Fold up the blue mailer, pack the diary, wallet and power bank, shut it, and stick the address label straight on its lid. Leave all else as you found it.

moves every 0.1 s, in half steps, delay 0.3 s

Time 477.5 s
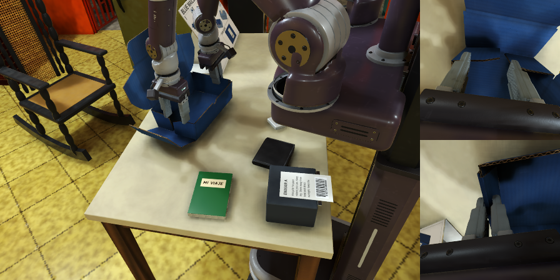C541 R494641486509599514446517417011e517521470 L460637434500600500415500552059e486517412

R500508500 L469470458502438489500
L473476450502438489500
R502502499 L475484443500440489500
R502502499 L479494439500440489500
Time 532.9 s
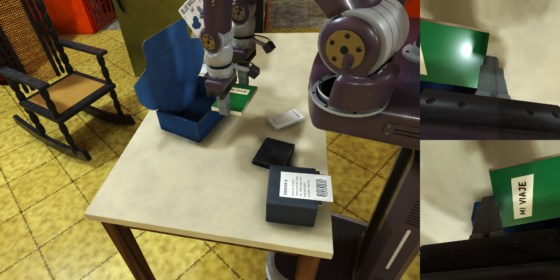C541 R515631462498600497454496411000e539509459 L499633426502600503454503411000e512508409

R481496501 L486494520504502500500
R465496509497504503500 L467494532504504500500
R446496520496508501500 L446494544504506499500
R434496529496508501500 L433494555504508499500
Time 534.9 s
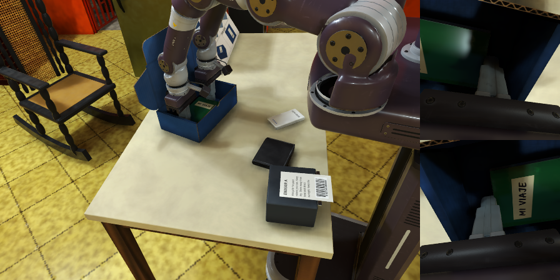C541 R486656480498600497447497416000e525541470 L466657446502600502446503416000e497543416

L507498514
hold
R494498489 L507496512
R499496496 L502494506
R503488501 L498486501
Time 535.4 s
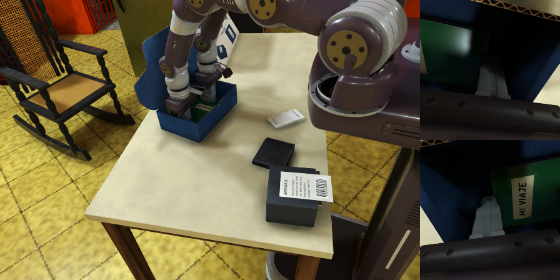C541 R486657480498600497447497416000e524542470 L466658445501600503446503416000e497545416

R503464501 L499464498
R502438499 L501438497
R504414499 L503412497
R506404498 L502402495
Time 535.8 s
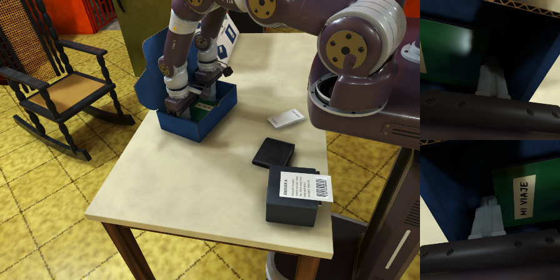C541 R486654481497600496447495416000e525539471 L465655445502600504446504416000e497542415

R510424488 L505420485
R517452472499498498500 L508444469499498498500
R529468451499490498500 L513458444497496499500
R539472434500478500500 L520462418496494501500
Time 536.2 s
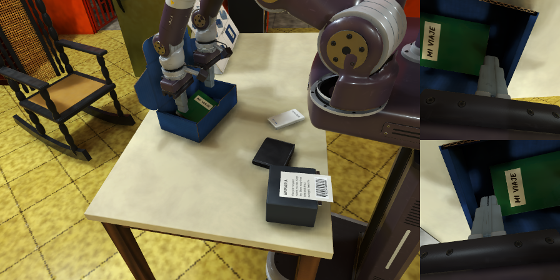C541 R487637480496600496447494416000e530525469 L466637444501600505446505416000e500526412

R546480423502462499500 L528470402496492501500
R549490420502452499509 L531480399496492501500
R549496420502448499500 L531484399496494500500
R547498420500446500516 L528486404496494500500
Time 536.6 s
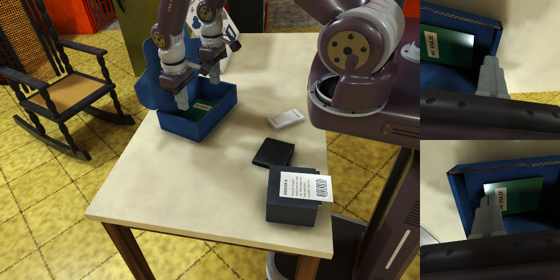C541 R494632467497600496461495408000e533516461 L470630429501600504450504414000e501514404

R547498420500446500500 L524488421
R548498422500446500515 L519492442498498501500
R550498422500446500500 L512494468
R550498422500448500516
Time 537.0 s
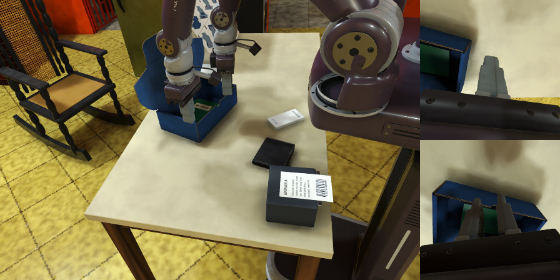C541 R504631450498600497499497400024e535511450 L475627410500600503453502412000e503507393

R547498420502448499500 L504498499497500499500
R547498420502446499516
R547498420501446502500
R548502422500446500516
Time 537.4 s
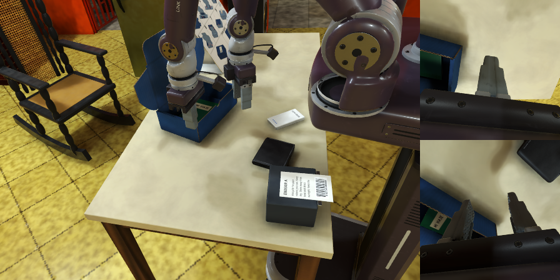C541 R514631432499600498538498407055e539509437 L476626405500600502454502411000e503505391

R546514423500446500500 L502498499
R544528428500448500508
R534550442500454500500
R525568459500462500500
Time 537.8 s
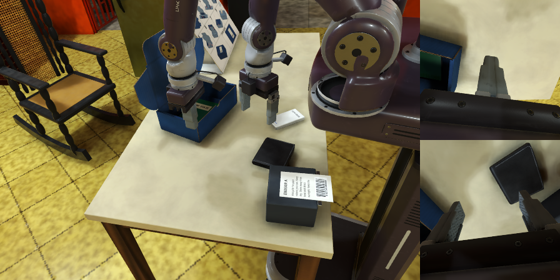C541 R523632416499600499571500430087e544509424 L477626405500600502454502411000e503505391

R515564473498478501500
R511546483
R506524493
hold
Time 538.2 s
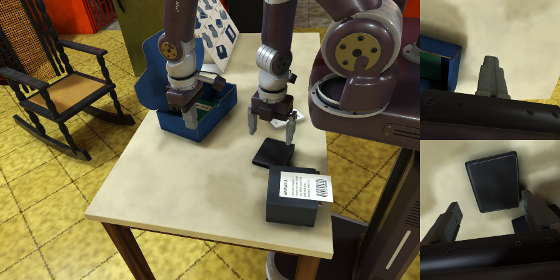C541 R528645406499600499588500452094e542520414 L476626405500600502454502411000e503505391

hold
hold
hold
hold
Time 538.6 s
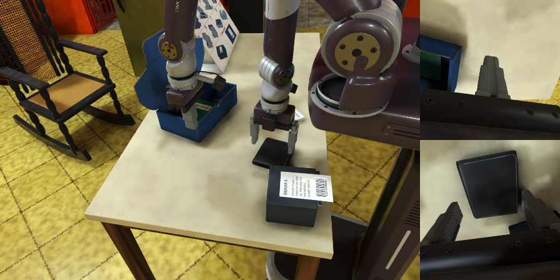C541 R529648405499600499588500452094e542523412 L476626405500600502454502411000e503505391

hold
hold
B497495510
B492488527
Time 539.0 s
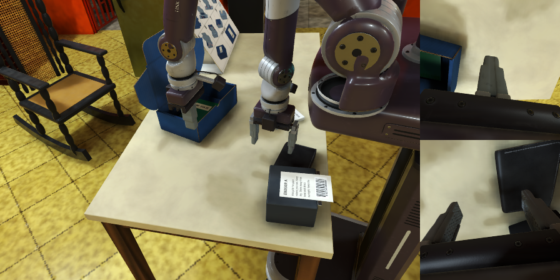C541 R529648405499600499588500452094e542523412 L476626405500600502454502411000e503505391

B487480544
B484474556
B482471561
B483472559
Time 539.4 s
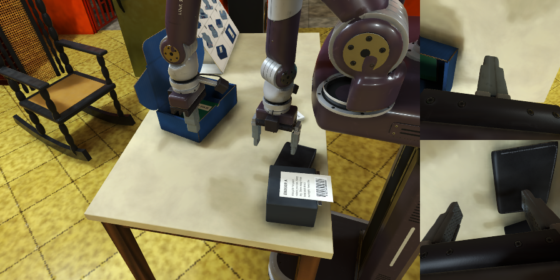C541 R533648403500600499591500458094e546522412 L481627399500600502460502408000e509505388

B486477550
B490484535
B495493517
hold
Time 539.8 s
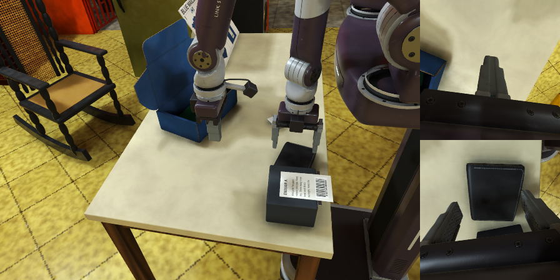C541 R546648401499600498597500474094e555523411 L495626389499600502476501403000e523505381

hold
hold
hold
hold
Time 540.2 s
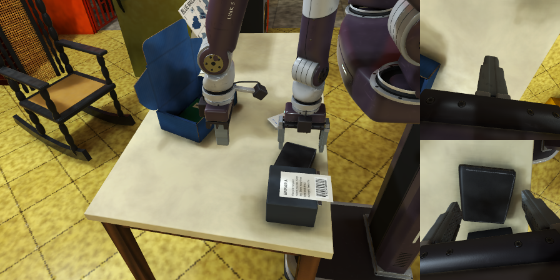C541 R547648400500600498597500477094e557523411 L496626386500600502479502402000e525505380

R499500503501504497500
R494504502501510491500
R492508501501516487500
R490510502502520482500
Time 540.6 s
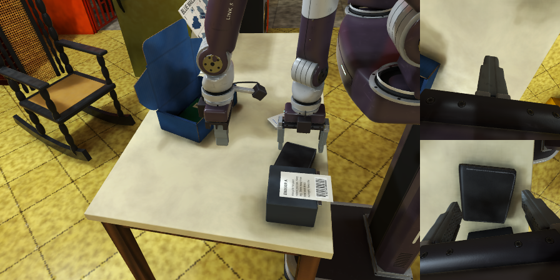C541 R547648400500600499597499476094e557523411 L496626387500600502479502402000e525505380

R491512499504522482500
R492514496504522482500
R495516498503520484500
R497518497501516487500
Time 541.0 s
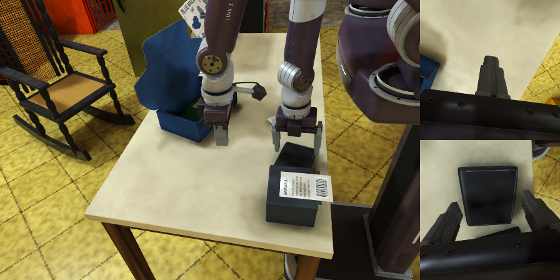C541 R544651400513599500592488463094e552527414 L496626387500600502479502402000e525505380

R499516498
R502512499
R510506498
R516504496501502504500
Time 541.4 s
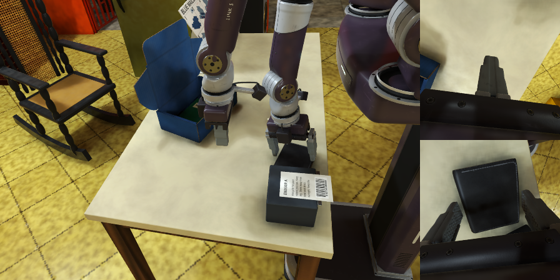C541 R543654399522597499586480452094e548533414 L496626387500600502479502402000e525505380

R511506496507502512500
R506508500511500519500
R503508501512498521500
R502506499510500520500
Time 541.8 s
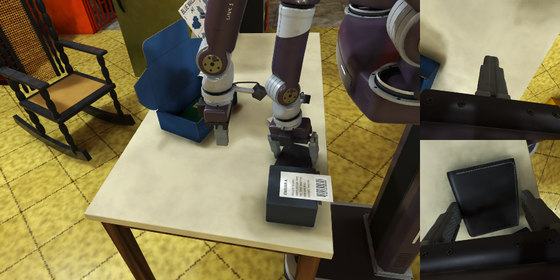C541 R545656399518598502586485451094e550533411 L496626387500600502479502402000e525505380

R502504499505500513500
R503500501502500506500
R501498502
R501498502500500500460
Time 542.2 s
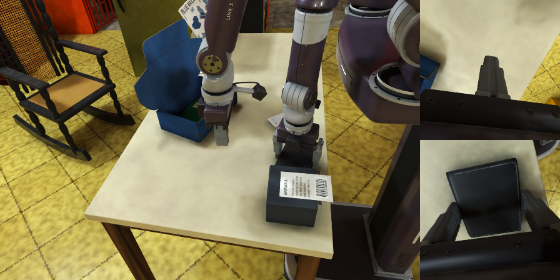C541 R545658398505599509587500451094e555534406 L496626386500600502479502402000e525505380

R501498502500500500460
R503498501500500500490
R503498501500500500490
R503498501500500500490
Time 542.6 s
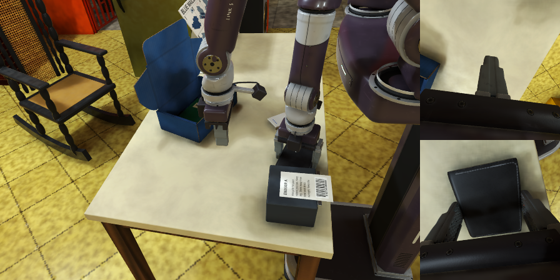C541 R545658398505599509587500451087e555534406 L496626387500600502479502402000e525505380

R502500499500500500490
hold
R501498502
hold
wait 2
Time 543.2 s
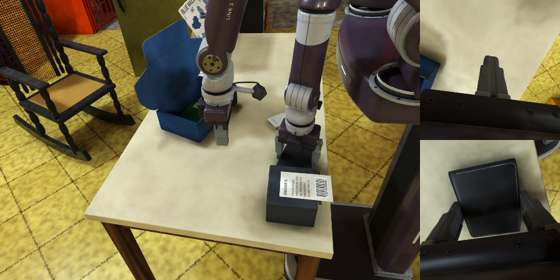C541 R545658398505599509587500451087e555534406 L496626387500600502479502402000e525505380

R500478504 L497498463498500501500
R496452508 L493498430496500500500
R491426510 L495498446
R486408514 L499498481
R481400522
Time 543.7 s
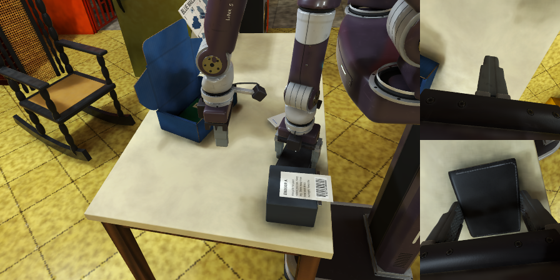C541 R544655399505600509587500451087e555529408 L495626381500600501479501402000e525505376

R471408532500502500500
R454438547
R435468561502502499500
R425488569
